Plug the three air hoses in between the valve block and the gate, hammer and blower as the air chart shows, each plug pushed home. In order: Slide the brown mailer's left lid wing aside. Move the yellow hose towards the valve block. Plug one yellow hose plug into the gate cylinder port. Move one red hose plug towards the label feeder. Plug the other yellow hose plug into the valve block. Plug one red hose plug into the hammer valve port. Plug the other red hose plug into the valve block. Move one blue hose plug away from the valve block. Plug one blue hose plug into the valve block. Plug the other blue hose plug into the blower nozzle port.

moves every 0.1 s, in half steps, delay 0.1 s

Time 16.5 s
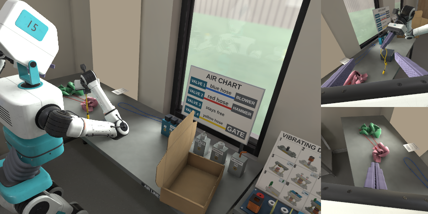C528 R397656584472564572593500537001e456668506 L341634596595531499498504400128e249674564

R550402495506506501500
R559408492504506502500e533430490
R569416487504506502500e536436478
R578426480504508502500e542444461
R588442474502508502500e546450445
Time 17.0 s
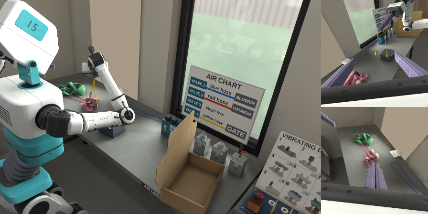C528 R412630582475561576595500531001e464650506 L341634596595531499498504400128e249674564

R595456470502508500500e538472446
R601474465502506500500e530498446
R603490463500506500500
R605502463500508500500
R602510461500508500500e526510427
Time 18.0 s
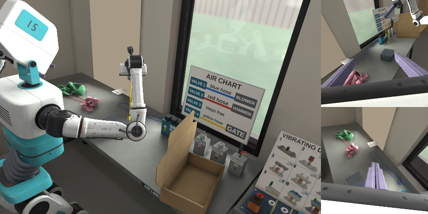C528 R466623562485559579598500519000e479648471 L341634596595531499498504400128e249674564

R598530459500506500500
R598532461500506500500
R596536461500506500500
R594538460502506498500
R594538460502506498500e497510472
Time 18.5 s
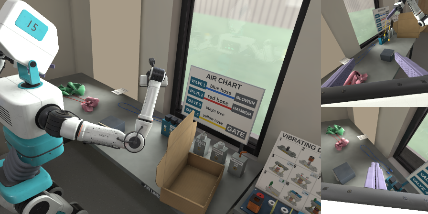C528 R493632551488558580599501515000e480652457 L341634596595531499498504400128e249674564

R585536465500506500500e496510482
R571534472500506500500
R552524478
R531514487
R513506495500502500500
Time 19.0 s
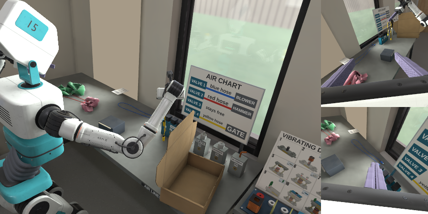C528 R514641542491557581599500511000e479654452 L341634596595531499498504400128e249674564

hold
hold
R500500500
hold
hold
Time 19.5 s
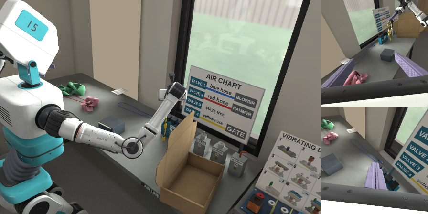C528 R516642541492557582600500510000e479654451 L341634596595531499498504400128e249674564

hold
hold
hold
hold
hold
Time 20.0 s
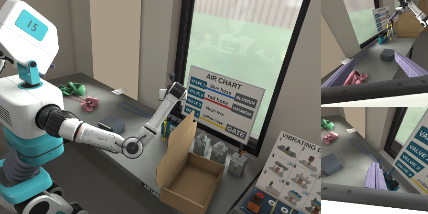C528 R516642542492557582600500510000e479654451 L341634596595531499498504400128e249674564

hold
hold
hold
hold
hold
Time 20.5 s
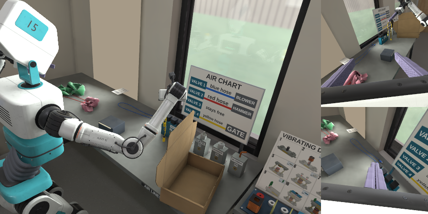C528 R516642542492557582600500510000e479654451 L341634596595531499498504400128e249674564

hold
hold
hold
hold
hold
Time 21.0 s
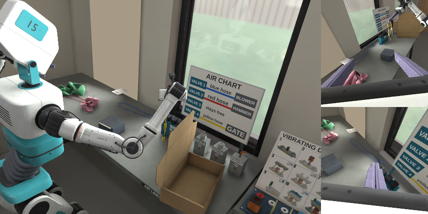C528 R516642542492557582600500510000e479654451 L341634596595531499498504400128e249674564

hold
hold
hold
hold
hold
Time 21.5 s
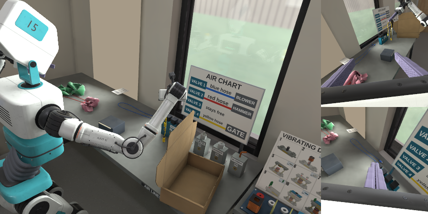C528 R516642542492557582600500510000e479654451 L341634596595531499498504400128e249674564

hold
hold
hold
hold
hold
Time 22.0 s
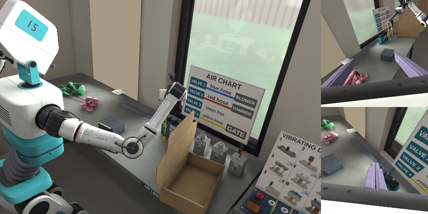C528 R516642542492557582600500510000e479654451 L341634596595531499498504400128e249674564

hold
hold
hold
hold
hold
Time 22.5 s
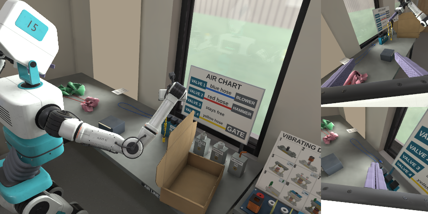C528 R516642542492557582600500510000e479654451 L341634596595531499498504400128e249674564

hold
hold
hold
hold
hold
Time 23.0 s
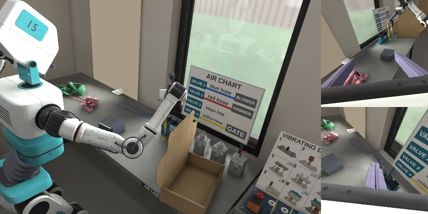C528 R516642542492557582600500510000e479654451 L341634596595531499498504400128e249674564

hold
hold
hold
hold
hold
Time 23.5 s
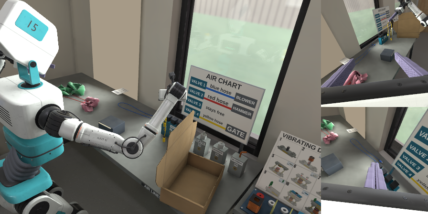C528 R516642542492557582600500510000e479654451 L341634596595531499498504400128e249674564

hold
hold
hold
hold
hold
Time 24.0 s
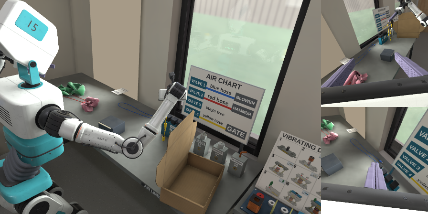C528 R516642542492557582600500510000e479654451 L341634596595531499498504400128e249674564

hold
hold
hold
hold
hold
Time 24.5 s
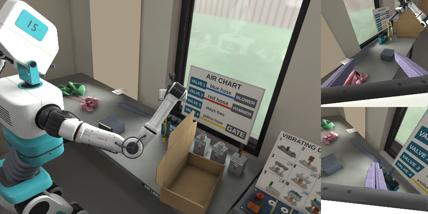C528 R516642542492557582600500510000e479654451 L341634596595531499498504400128e249674564

hold
hold
hold
hold
hold
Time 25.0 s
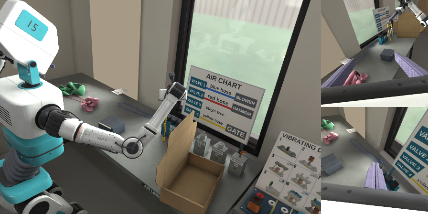C528 R516642542492557582600500510000e479654451 L341634596595531499498504400128e249674564

hold
hold
hold
hold
R500502500
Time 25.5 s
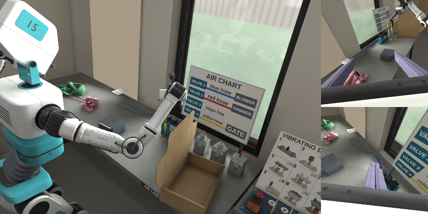C528 R516642542492557582600500510000e479654451 L341634596595531499498504400128e249674564

R494516499
R488534497
R473550495500498500500
R459562490
R444568488498496500500e473546451
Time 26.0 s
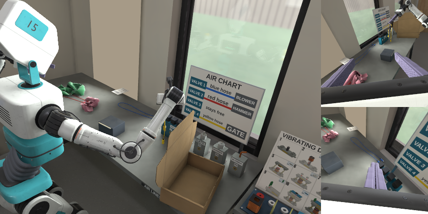C528 R513649541492557582599500510000e477658447 L341634596595531499498504400128e249674564

R436568485496496500500e471542453
R432566485496496500500e469536451
R432566485496494500500e465536455
R432568485496494500500e464538464
R434568485496494500500e460540466
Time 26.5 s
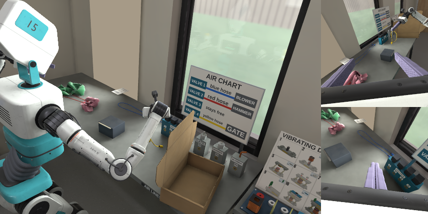C528 R496667537490559580599500513000e468670432 L341634596595531499498504400128e249674564

R434566485496494500500e458540468
R436564485496496500500e457538472
R436564487496496500500
R438564487494496499500
R438564487494496499500
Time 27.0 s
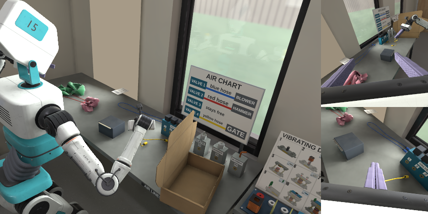C528 R478685533487562578599500517000e456681424 L341634596595531499498504400128e249674564

R438562487496496500500
R440560486496496500500
R440560486496496500500
R442560488496496500500
R447554490496496500500
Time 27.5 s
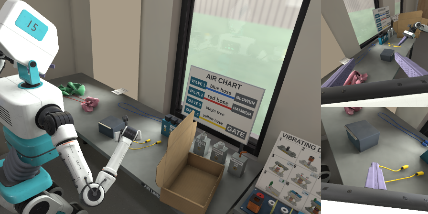C528 R461702529485565575598500520000e442688417 L341634596595531499498504400128e249674564

R459540490496498498500
R475526495
R490512497
R496504498498498502500
hold
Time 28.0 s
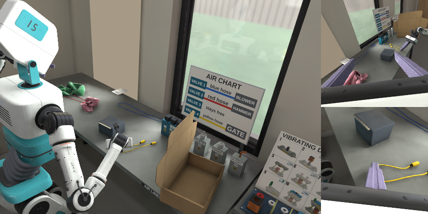C528 R452712527485567573598499521000e434691413 L341634596595531499498504400128e249674564

hold
hold
hold
hold
hold
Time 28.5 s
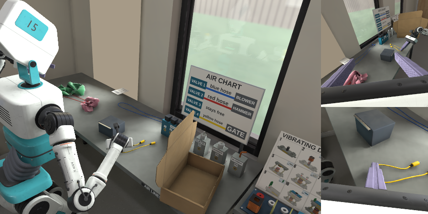C528 R452712527484567572598500522000e434690413 L341634596595531499498504400128e249674564

hold
hold
hold
hold
hold
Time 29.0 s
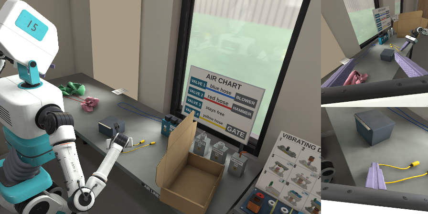C528 R452712527484567572598500522000e434690413 L341634596595531499498504400128e249674564

hold
hold
hold
hold
hold
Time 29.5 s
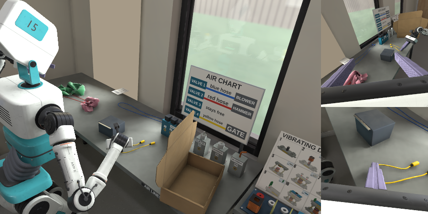C528 R452712527484567572598500522000e434690413 L341634596595531499498504400128e249674564

hold
hold
hold
hold
hold
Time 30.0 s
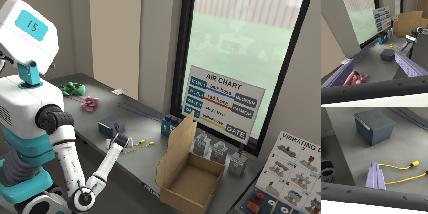C528 R452712527484567572598500522000e434690413 L341634596595531499498504400128e249674564

hold
R500500500500500500520
hold
hold
hold
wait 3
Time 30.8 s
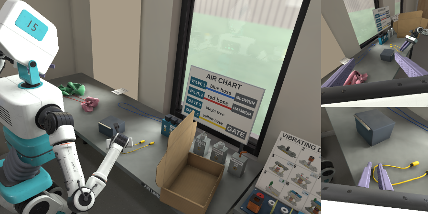C528 R452712527484567572598500522020e434690413 L341634596595531499498504400128e249674564

hold
R502492502
R508478501
R518462502500502500500
R531446505498508498500e538490516
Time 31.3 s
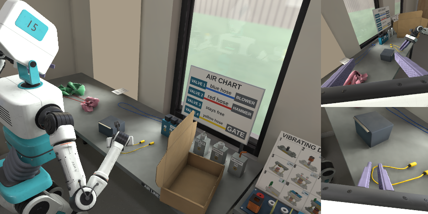C528 R453709528484567572598500522020e436690414 L341634596595531499498504400128e249674564

R545446505494516499510
R557456502492524499500
R561468502490530499500
R559472502488532499500
R553476504486532501500
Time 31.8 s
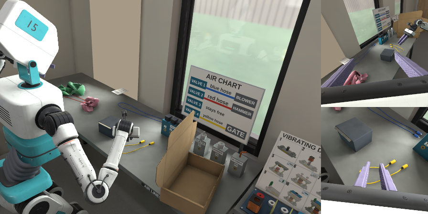C528 R467697528499572569600500501030e448685418 L341634596595531499498504400128e249674564

R549478505486532501500
R543480505484532502500
R539482504484532504500
R535484506485532506500
R529488507485530506500
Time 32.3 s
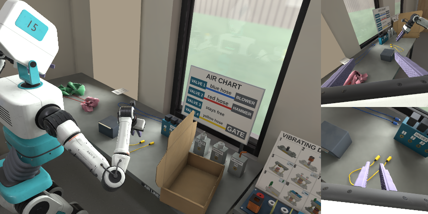C528 R479691530516582555596501471030e463675427 L341634596595531499498504400128e249674564

R527490509487530505500
R525496509487532507500
R523502512489532507500e522488554
R526508513490532505500e521480542
R528514513492534505500e516482537
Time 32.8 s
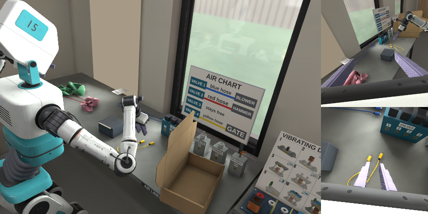C528 R486690532524589538583501444030e471671442 L341634596595531499498504400128e249674564

R530520515494534505500e512486533
R528526515496532502500e509488525
R526528513498528500500e506494521
R521522510500522498500
R513514507500514498500
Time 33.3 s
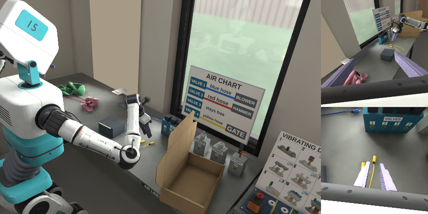C528 R494696536531592525562500422030e474667451 L341634596595531499498504400128e249674564

R507508505
R502504502502502500500
R500502500
R500500500500500500500
hold
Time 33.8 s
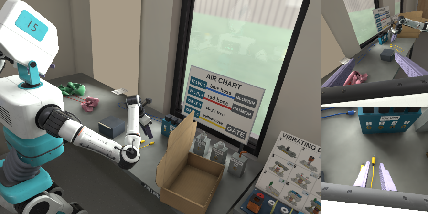C528 R495698537533591524558500419030e474668453 L341634596595531499498504400128e249674564

R500506502
R502518504
R507534507
R509546511
R511550511
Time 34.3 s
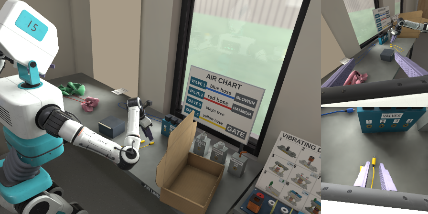C528 R496703538533591524558500419030e474669453 L341634596595531499498504400128e249674564

R511546511
R509538507
R507526505
R504516504
hold
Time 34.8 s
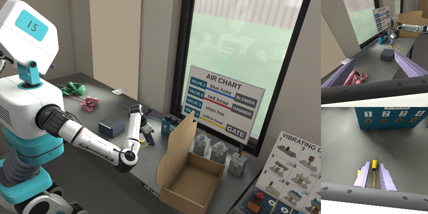C528 R499714540533591524558500419030e472673452 L341634596595531499498504400128e249674564

hold
R500498500500500500470
hold
hold
hold
hold
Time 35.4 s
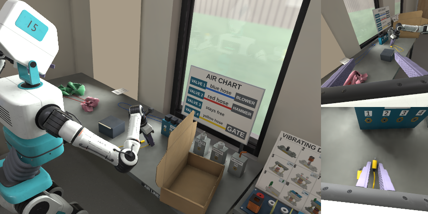C528 R499714541533591524558500419015e472673453 L341634596595531499498504400128e249674564

hold
R500498500
R502486500498500498500
R508470499496498496500
R520462496489496491500
R533460490480494486500
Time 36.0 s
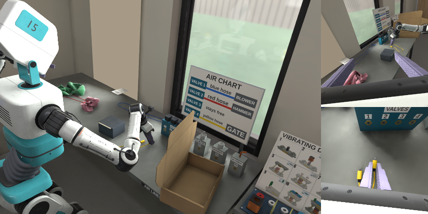C528 R500711541534591523559498419013e472672454 L341634596595531499498504400128e249674564

R541468490474494481500e514470535
R545478489474492479500e515462529
R547484489473492477500e514462523
R547488487473492477500e512466521
R547492489473492477500e510468519
